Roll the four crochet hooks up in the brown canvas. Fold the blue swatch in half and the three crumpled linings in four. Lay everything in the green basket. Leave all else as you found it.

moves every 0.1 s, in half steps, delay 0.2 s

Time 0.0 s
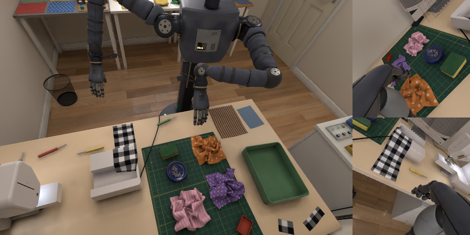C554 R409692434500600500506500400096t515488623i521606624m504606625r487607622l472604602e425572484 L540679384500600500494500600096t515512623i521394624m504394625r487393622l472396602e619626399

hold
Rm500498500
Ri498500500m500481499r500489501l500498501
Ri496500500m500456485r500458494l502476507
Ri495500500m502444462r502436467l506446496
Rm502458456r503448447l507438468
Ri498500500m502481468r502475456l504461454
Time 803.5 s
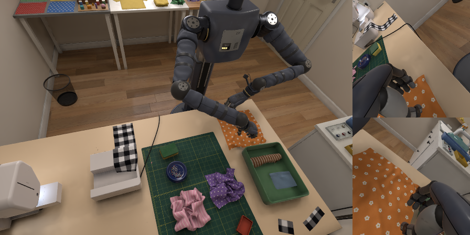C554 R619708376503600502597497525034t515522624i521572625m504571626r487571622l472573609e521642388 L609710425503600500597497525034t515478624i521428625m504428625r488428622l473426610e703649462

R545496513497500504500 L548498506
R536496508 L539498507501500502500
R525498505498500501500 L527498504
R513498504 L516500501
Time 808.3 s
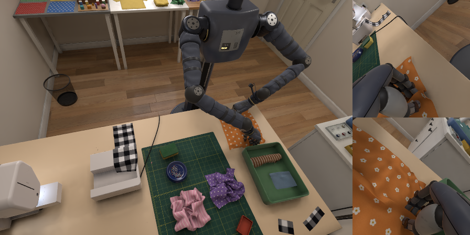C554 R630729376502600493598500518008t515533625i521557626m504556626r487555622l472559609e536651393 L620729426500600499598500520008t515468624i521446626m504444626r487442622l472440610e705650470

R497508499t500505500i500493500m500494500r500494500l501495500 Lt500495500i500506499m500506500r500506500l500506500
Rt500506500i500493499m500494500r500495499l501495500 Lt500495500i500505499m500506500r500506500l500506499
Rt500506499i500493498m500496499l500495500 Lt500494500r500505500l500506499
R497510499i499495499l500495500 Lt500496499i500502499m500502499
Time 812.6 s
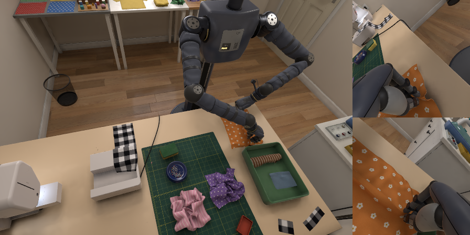C554 R631720377501600493598500518000t515539625i522551626m503548626r487547621l472549609e534646390 L621719427500600500598500520000t515463625i523452625m503453626r487453622l472451609e708646471

R512464505 L507466505
R513464507e509476491 L510464506
R518462509502498499500 L514462506502498499500
R521462509503496501500 L517460507
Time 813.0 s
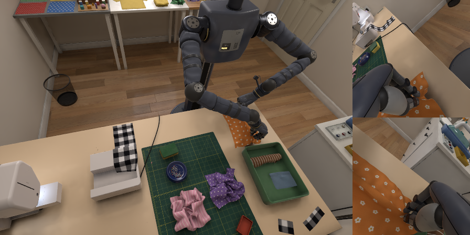C554 R633713378501600493598500518000t515539625i522551626m503548626r487547621l472549609e534644389 L622713428500600500598500520000t515463625i523452625m503453626r487453622l472451609e709644472

R524462508 L520462508500498500500
R527462509500498500500 L523464509500498500500
R527466509500498500500 L523468510500496500500
R526470511 L525470509
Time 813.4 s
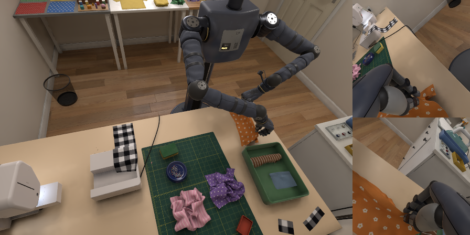C554 R639704380501600494598500521000t515539625i522551626m503548626r487547621l472549609e539638388 L627703430500600500598500522000t515463625i523452625m503453626r487453622l472451609e713637478

R525474509502498499500 L525474509
R527478509500496500500 L525478509
R529482508500496500500 L527482509500498500500
R530482509 L526484507
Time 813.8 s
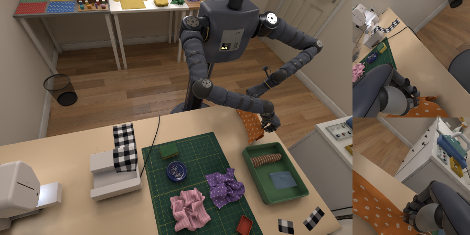C554 R645698382501600495597500522000t515539625i522551626m503548626r487547621l472549609e544636388 L632698432500600500597500523000t515463625i523452625m503453626r487453622l472451609e716632484

R525486509500498500500e526488502 L524486508
R525488509500498500500 L523488509
R523490506500498500500 L523490509502498499500
R520492508 L519492506
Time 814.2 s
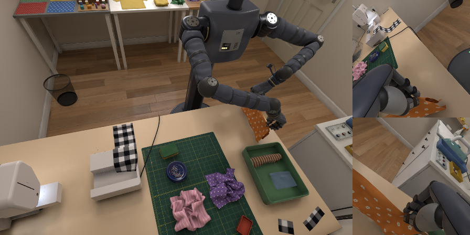C554 R651695384501600495597500524000t515539625i522551626m503548626r487547621l472549609e550634388 L638694433500600499597500524000t515463625i523452625m503453626r487453622l472451609e718629490

R511496503 L511496503
hold
hold
L500500500
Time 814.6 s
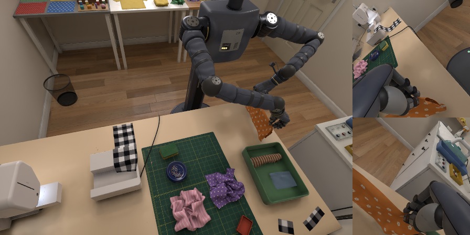C554 R653694385501600495597500525000t515539625i522551626m503548626r487547621l472549609e552634389 L641693434501600500597499525000t515463625i523452625m503453626r487453622l472451609e718627492

hold
hold
hold
hold
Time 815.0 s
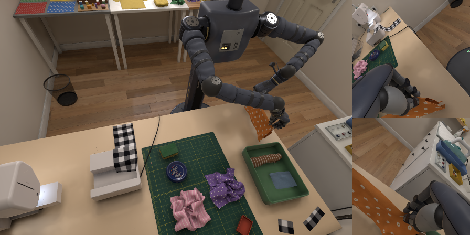C554 R653694385501600495597500525000t515539625i522551626m503548626r487547621l472549609e552634389 L641693434501600500597499525000t515463625i523452625m503453626r487453622l472451609e718627493

hold
hold
hold
hold
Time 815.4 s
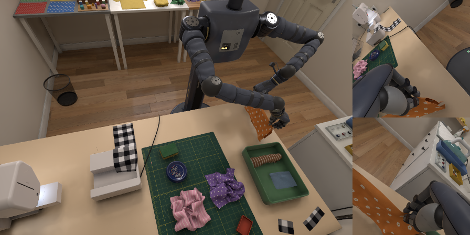C554 R653694385501600495597500525000t515539625i522551626m503548626r487547621l472549609e552634389 L641693434501600500597499525000t515463625i523452625m503453626r487453622l472451609e718627493

hold
hold
hold
hold
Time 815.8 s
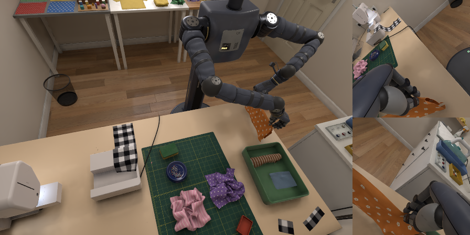C554 R653694385501600495597500525000t515539625i522551626m503548626r487547621l472549609e552634389 L641693434501600500597499525000t515463625i523452625m503453626r487453622l472451609e718627493

hold
R497506499501500497500 L497508499
R495514498 L492516497501500497500
R490518498502500495500 L489520497502500495500
R487520498502498495500 L489522497501500493500
R485522497501498493500 L487522498501500493500e495508473
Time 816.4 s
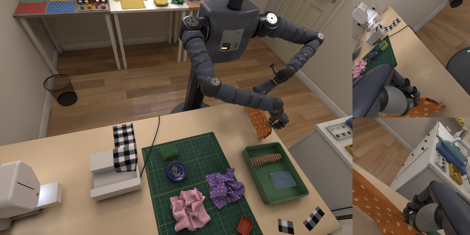C554 R653696385503600495597498525000t515539625i522551626m503548626r487547621l472549609e551636389 L640696434502600500597498525000t515463625i523452625m503453626r487453622l472451609e718629490

R485520497501500493500 L483522498502500495500t503477491
R482520496 L481522494
R478520493 L478522493501500497500
R476520492 L475520495
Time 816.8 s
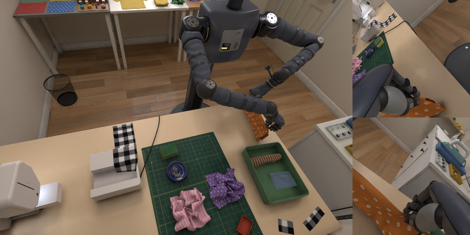C554 R650700384508600496597494525000t515539625i522551626m503548626r487547621l472549609e546640389 L637700433506600502597493525000t515463625i524452625m503453626r487453622l472451609e716632484

R472520494 L472520494
R467520492 L469520492
R466520491 L466518491
R466520491e470506500 L466520491
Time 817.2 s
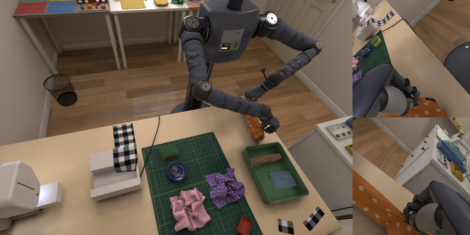C554 R644705383508600496597494525000t515539625i522551626m503548626r487547621l472549609e541642389 L631705432507600502597492525000t515463625i524452625m503452626r487453622l472451609e714636478

R467522492e472506499 L466522491
R469524492e473508500 L469522492
R469526492e475514504 L469524493
R470524491e478514505 L469524493
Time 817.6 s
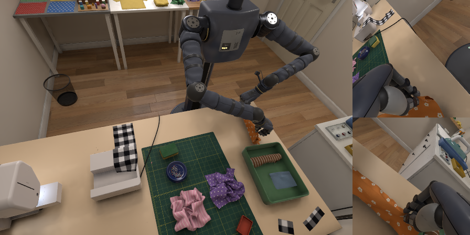C554 R637709381508600496597493525000t515539625i522551626m503548626r487547621l472549609e535644389 L624710430507600502597492525000t515463625i524452625m503452626r487453622l472451609e710642472

R469526493e478512505 L469526493
R471524492e478510505 L471526492
R471524492e479512504 L473524491
R471526492e479512504 L473524491
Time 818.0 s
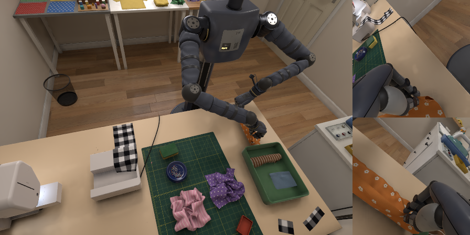C554 R630715379508600496597493525000t515539625i522551626m503548626r487547621l472549609e530647390 L618715428507600502597492525000t515463625i524452625m503452626r487453622l472451609e705647467

R474524493 L473524491
R474522493 L474522493
R474520493 L474520493
R476518492 L475518495
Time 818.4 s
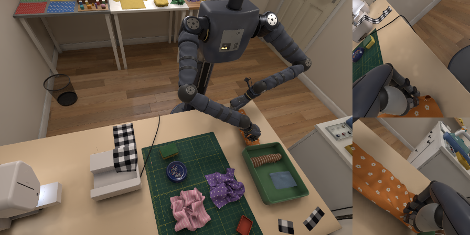C554 R624720377508600496597494525000t515539625i522551626m503548626r487547621l472549609e525649392 L612720427507600502597492525000t515463625i524452625m503452626r487453622l472451609e701652463

R478518493 L477518494
R479516495 L479516495
R480514497 L482514496
R482512496 L484512495
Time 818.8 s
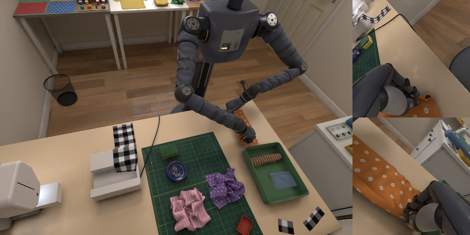C554 R619724376508600496597493525000t515539625i522551626m503548626r487547621l472549609e522652393 L607725425507600502597492525000t515463625i524452625m503452626r487453622l472451609e697656460

R487512496 L485510497
R492508497 L492508497
hold
L500500500
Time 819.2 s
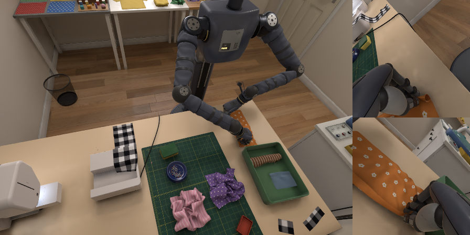C554 R616727375508600496597493525000t515539625i522551626m503548626r487547621l472549609e520653394 L603727425507600502596492525000t514463625i524452625m503452626r487453622l472451609e694659459

hold
Rt502522491 Lm501506497
Rt502513495i499495498m501501499r500506501l499506501 Lt502486494i497504498m501499498r499494500l499494501
Rt501496499i499510500m501513500r500518502l498515501 Lt501503498i499489501m501488499r500486501l498486502
Rt500483500i499518501m501521500r498525502l499523500 Lt501515500i499478501m500478500r499477500l500479501
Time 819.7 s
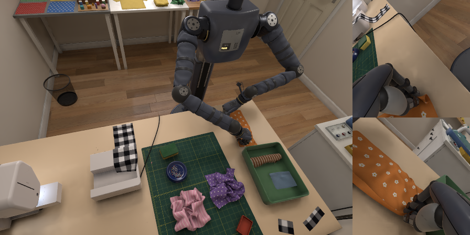C554 R616727375508600496597493525000t515539625i522552626m503548626r487548621l472550609e520653394 L603727424507600502597492525000t514462625i523452625m503452626r487452622l472450609e694659459

Rt500480500i499520499m501518499r500519500l501520499 Lt502518500i500476500m500480500r500483500l501480499
Rm501514499l502512499 Lt500515501i499482499m500485500r501491499l502487499
Rt500494500i500506499 Lt500506500i499493499m500494500r501494499
Rr501501499 Li499499500
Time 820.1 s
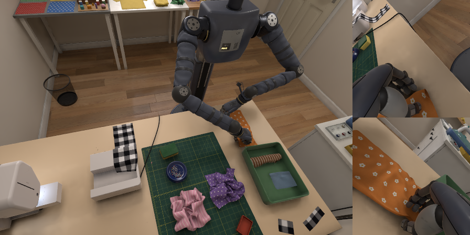C554 R616727375508600496597494525029t515524625i521569626m504568625r486571623l472572610e520653394 L603727424507600502597492525030t515476624i522431626m504431625r487432622l472429610e694659459

Rm500501501l500501500
hold
hold
hold
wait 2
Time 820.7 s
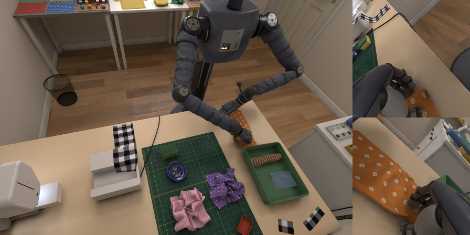C554 R616727375508600496597494525036t515521625i521573625m504573626r488572621l472575609e520653394 L603727424507600502597492525037t515479624i521428625m504427625r488427621l472425609e694659459

R500498500 L500498500
R500490500 L500490500
R500482500 L500482500
R500476500 L500476500
R498474501 L500474500
R497472499 L500472500
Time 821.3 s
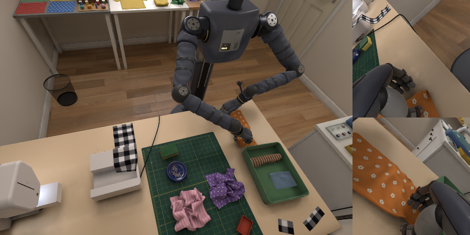C554 R616724375508600496597493525036t515521625i521573625m504573626r488572621l472575609e519651393 L603724424507600502597493525037t515479624i521428625m504427625r488427621l472425609e695657458

R500472500502502499500e494480492 L501472502500498500500
R500472500504510500500 L504472500501490502500
R496474502507520501500 L511474499503480505500
R491474505508526503500 L525472500504472507500
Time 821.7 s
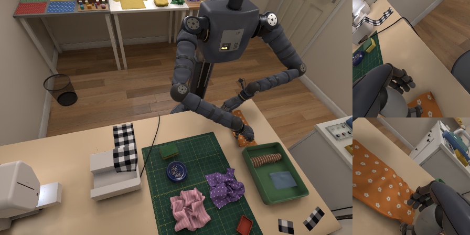C554 R616718375508600497597493522036t515521625i521573625m504573626r488572621l472575609e517647391 L604718424507600502596493528037t515479624i521428625m504427625r488427621l472425609e696655459

R488472506511530503500 L537472501504468507500
R484470508511532503500 L547472500504468507500
R480472510511534503500 L557472497504466507500
R479476511511536503500 L563474496506466508500
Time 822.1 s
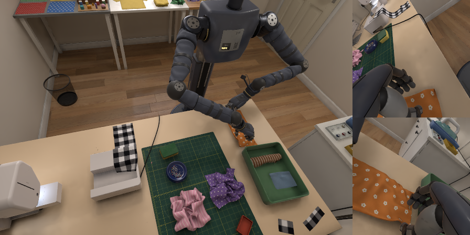C554 R613712377506600503600494500036t515521625i521573625m504573626r488572621l472575609e512643390 L611712424500600506587497549037t515479624i521428625m504427625r488427621l472425609e703653468

R479482516513536504500e473484500 L563480496506464508500
R482486518513536504500 L557486493504464507500
R486490516511536503500 L550490492504464507500
R490496519509534500500 L542494489505466509500
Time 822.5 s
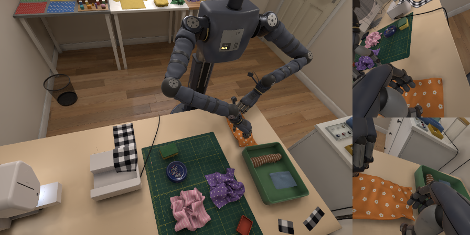C554 R609707380505599510596498474036t515521625i521573625m504573626r488572621l472575609e506640391 L623707423493599508572499570037t515479624i521428625m504427625r488427621l472425609e710647480

R490498519509534495500 L535498489503466510500
R491500523509534495500 L531502486502466508500
R493502522506534495500 L531500486502466508500e505492522
R493502522506532495500 L531500486502468508500
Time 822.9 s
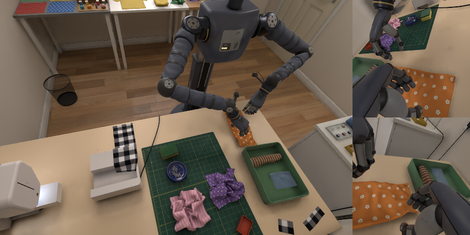C554 R607707384509598515588499453036t515521625i521573625m504573626r488572621l472575609e503643393 L630707421485598508554501584037t515479624i521428625m504427625r488427621l472425609e712645486

R493500522506532495500 L528500485502468508500
R493500522506532495500 L526502484504468507500
R491502523506530495500 L523502484504470507500
R491500521506528495500 L523500484501472506500
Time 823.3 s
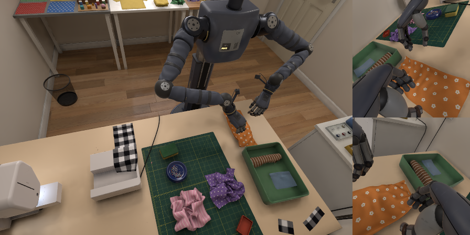C554 R606707389518597516572498431036t515521625i521573625m504573626r488572621l472575609e499652399 L637707417476597505529502596037t515479624i521428625m504427625r488427621l472425609e713644492

R493500522504528495500 L520500483501472506500
R493500522504526495500 L517500485501474506500
R495500521504524495500e499520516 L514500484501476506500
R494502519504522495500e500516513 L512500485503478505500
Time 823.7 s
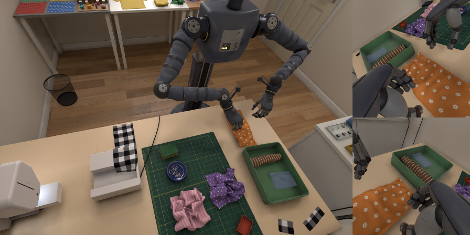C554 R605707393525596515556498417036t515521625i521573625m504573626r488572621l472575609e497658404 L641707413471596501509502600037t515479624i521428625m504427625r488427621l472425609e713645494

R494502519505520497500 L510500484502478504500
R495500516504518498500 L508500485500480504500
R496500513504516498500 L505500488500484504500
R498500510502510499500
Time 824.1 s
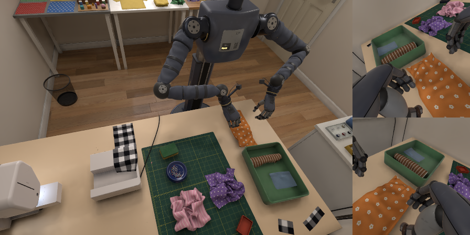C554 R603707397530594514542500409036t515521625i521573625m504573626r488572621l472575609e497662407 L643707410467594497492501600037t515479624i521428625m504427625r488427621l472425609e712648494

L501500497
R500500500500500500500 L500500500500500500500
hold
hold
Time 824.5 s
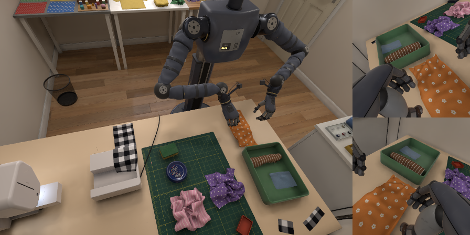C554 R603707398531594513538500408036t515521625i521573625m504573626r488572621l472575609e497663408 L644707409466594496489500599037t515479624i521428625m504427625r488427621l472425609e711648494

Lt500503501i500495501m500504498r500501500
Lt499513502i498484502m501517487r500512495l501506499
Lt500524500i496474500m502525471r501526478l504522490
Lt500528498i495474497m502524456r502530458l507536469
Lt500521497i496482496m502513467r502520454l505527458
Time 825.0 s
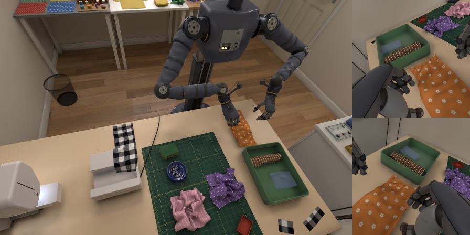C554 R603707398531594513538500408036t515521625i521573625m504573626r488572621l472575609e497663408 L644707409466594496489500599048t515491626i519412627m504444612r488440614l474434608e711648494

Lr501507468l502513463
Lt500504499m500501494l500501480
Lm500500495r500500495
Lm500499496l500499497
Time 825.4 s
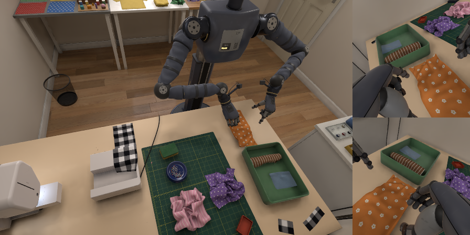C554 R603707398531594513538500408036t515521625i521573625m504573626r488572621l472575609e497663408 L644706409466594496489500599071t515512623i515395623m506457578r490460568l478462563e711648494

Ll501500498
Rt500497500i500504501m500497498
Rt499488502i498514502m500483488r500491497l501495499
Rt500476500i496525500m501475472r501474479l505477491
Rt500472498i495527497m502476456r502468458l507465472
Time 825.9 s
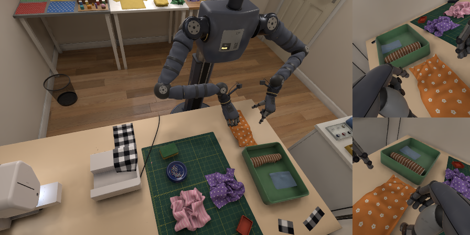C554 R603707398531594513538500408038t515520625i521575626m504571624r488572621l472575609e497663408 L644707409466594496489500599072t515512623i515395623m506456574r490460566l479461560e711648494

Rt501478497i496519496m502487462r503478454l505471457
Rl502487462
Rt500495499l500498480
Rm500500498r500500497
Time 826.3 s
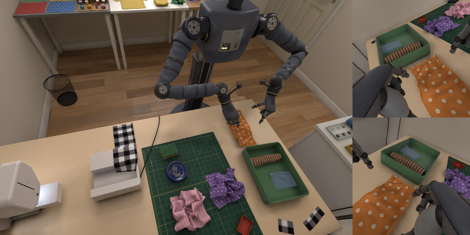C554 R603707398531594513538500408068t515490624i516604624m506543578r490539576l479538574e497663408 L644707409466594496489500599072t515512623i515395623m506456574r490460566l479461560e711648494

Rr500501496l500501497
Rt500502501i500495502r500501496l500501497 Lt500498501i500506502
R502502499t500511501i500482502 L497502499t500490501i500517502
R504504500t500512501 L495504496t500488501i500518501
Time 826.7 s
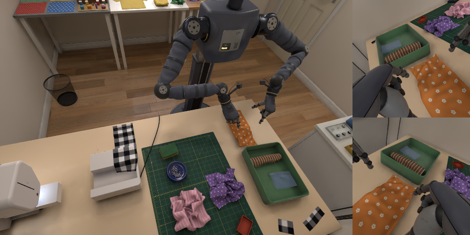C554 R603707398531594513538500408072t515488623i515605623m506543575r490540568l479539561e497663408 L644706409466594496489500599072t515512623i515395623m506456574r490460566l479461560e711648494

R506508499t500513501 L492506493t500486501
R508512498i500491500 L491508491i500511500
R510514497t500504499i500489500 L488512490t500496499i500513500
R514516497499498498500t500503498i500489500 L487516489500498500500t500498498i500507500
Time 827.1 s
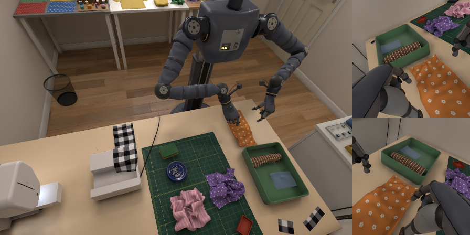C554 R604708398531594513538500408049t515502627i515587626m506543575r490540566l478539560e499664408 L642707408466594496489500599048t515498627i515414625m506456574r490460566l479461560e710650493

R514518497t500508499i500496499 L485518488t500492499i500505500
R512520498t500511500i500496500 L486518487t500489500i500502500
R512520496502500499500t500511500 L487518489t500489500
R512520496t500501500 L489518488t500499500i500502500
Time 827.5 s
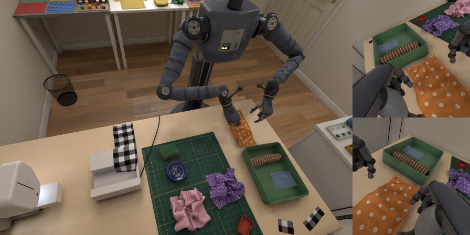C554 R607712397532594513539500408037t515508624i515577625m506543575r490540566l478539560e501666409 L640711405466594496488500599037t515492624i515423625m506456574r490460566l479461560e708655490

R510520497t500506500i501491499m500500498r500500498l500500499 L490520489499498503500t500495500i500509499m500500498r500499499l500499499
R508522498t500504500i499500500m500501500r499500500l501500500 L491522491i500501500m500500499r500499500l500499500
R506522499499498498500 L492522493m500500501
R504522500i499504500m500500501r500500501 L493522495m500500501r500500501
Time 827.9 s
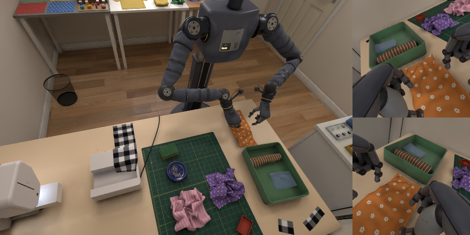C554 R609716397532594514539500408026t515516625i516571625m506543574r490540565l478539559e503668410 L637715403465594495487500599027t515485625i515429625m506456573r490460566l479461559e705658488

R503522501 L496524497t500499500l500501500
R500524500e503502501 L497526499e495506496
R500524500 L500526500
R500522500 L500524500
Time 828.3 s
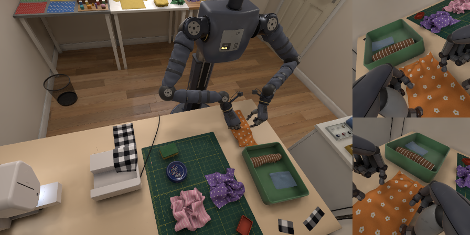C554 R610721396533593514540500408025t515519624i515574625m506544574r490540566l479539560e504669411 L636720402465594495487500599025t515481625i515426625m506456574r490460566l478461560e703661487

R500520500 L500522500
R500518500 L500520500
R498514501 L500516500
R498508501 L500510500
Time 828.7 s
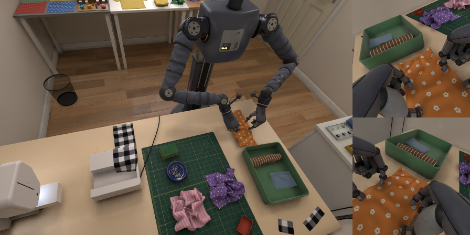C554 R610726396533593514540500408025t515519624i515574625m506543574r490540566l479539560e504670412 L636725402465594495487500599025t515481625i515426625m506456574r490460566l478461560e702662488

R500504500 L500504500
hold
hold
hold
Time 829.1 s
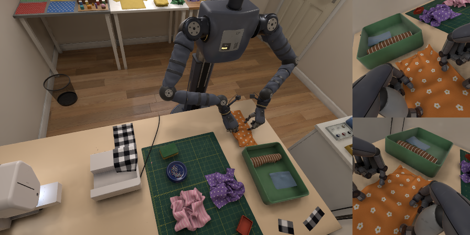C554 R610728397533593514540500408025t515519624i515574625m506543574r490540566l479539560e504671412 L636728402465594495487500599025t515481625i515426625m506456574r490460566l478461560e702663488

R500502500 L500502500
R500508500 L498506501
R503514501 L498510501
R503512501 L497508499
R502512504 L497508499
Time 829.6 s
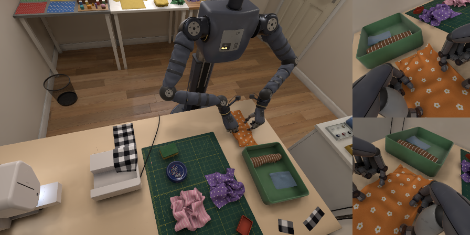C554 R611729396533593514540500408025t515519624i515574625m506543574r490540566l479539560e504671413 L636729402465594495487501599025t515481625i515426625m506456574r490460566l478461560e701664488

hold
R501512502
R500510500i500501500
Lt499499500
Rt499501500i500501501
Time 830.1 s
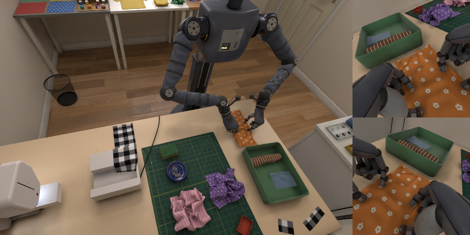C554 R611729397533593514540500408025t515519624i515574625m506543574r490540566l479539560e505671413 L636729402465594495487500599025t515481624i515426625m506456574r490460566l478461560e701664487

L500506500
hold
Lt499499500
Rt500505500i500494500 Lt499495500i499504500
hold
Ri500493500 Li500504500
R499510503t500505500i500493500 Lt499495500i500505500
Ri500493500 Lt499495500i500505500
